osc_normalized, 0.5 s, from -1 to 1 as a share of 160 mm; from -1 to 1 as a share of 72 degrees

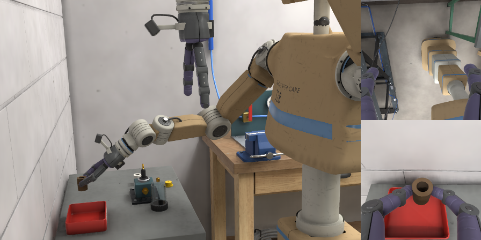R 643 -294 999, 81 -3 -59, -4 -100 0, 24, tips 0 -19 146, 0 22 146. L 394 247 1334, 0 0 -100, 0 -100 0, 126, tips 0 75 146, 0 -74 147. Base. Camera 560 1031 1457, -17 -96 -21, -98 18 -4

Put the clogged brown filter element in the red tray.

[0.093, 0.081, -0.284, 0.002, -0.006, 0.023, 0.86, 0.000, 0.000, 0.000, 0.000, 0.000, 0.000, 0.000, 0.002, 0.000, 0.000, 0.000, 0.000, -1.00, 0.000, 0.000, 0.000, 0.000, 0.000, 0.000, 0.000, 0.000, 0.000]
